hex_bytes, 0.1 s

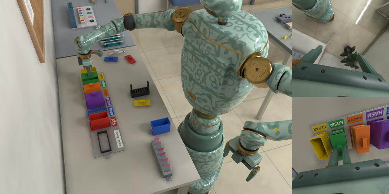R -330 928 1115, 0 100 0, 29 0 -96, 13. L 352 862 480, -1 100 0, 53 1 -85, 110. Base. Camera 1039, 0 71 70, 100 0 0

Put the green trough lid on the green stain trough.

7FF7FD847800800800EC3800800800800800800000800800800
